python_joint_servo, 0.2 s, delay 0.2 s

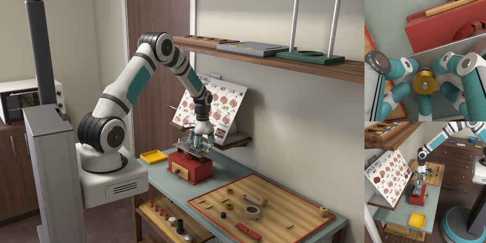R joints -25 42 92 0 45 -4, 591 246 164, 0 0 -100, 88 48 0, 39, tips 0 -28 146, 26 -9 147, 16 22 147, -16 22 147, -26 -8 146. Torso joints 811. Camera -193 -948 818, 46 82 -34, 87 -49 0
arm.servo_j([-0.434, 0.738, 1.611, -0.006, 0.788, -0.067])
arm.gripper.move(0.039)
arm.move_thumb(0.000, -0.028, 0.146)
arm.move_index(0.026, -0.009, 0.147)
arm.move_middle(0.016, 0.022, 0.147)
arm.move_ring(-0.016, 0.022, 0.147)
arm.move_little(-0.026, -0.008, 0.146)
torso.move(0.811)

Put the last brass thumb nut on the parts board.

arm.servo_j([-0.434, 0.740, 1.608, -0.006, 0.789, -0.067])
arm.gripper.move(0.026)
arm.move_thumb(0.000, -0.021, 0.146)
arm.move_index(0.019, -0.006, 0.147)
arm.move_middle(0.012, 0.017, 0.147)
arm.move_ring(-0.012, 0.017, 0.147)
arm.move_little(-0.019, -0.007, 0.146)
